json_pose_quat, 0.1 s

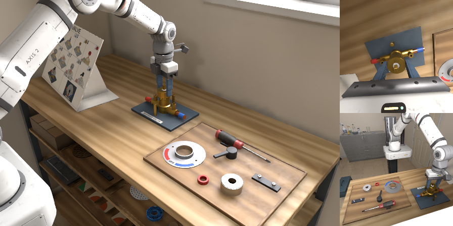R 717 86 102, 1 1 -100, -18 -98 -1, 50. Base. Camera -15 -664 639, 61 60 -52, 70 -72 -1
{"arm": {"position": [0.717, 0.086, 0.102], "rotation": [0.006, -0.996, 0.090, -0.006], "gripper": 0.050}, "base": [0.000, 0.000, 0.000]}

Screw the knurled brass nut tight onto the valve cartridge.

{"arm": {"position": [0.717, 0.086, 0.097], "gripper": 0.040}}
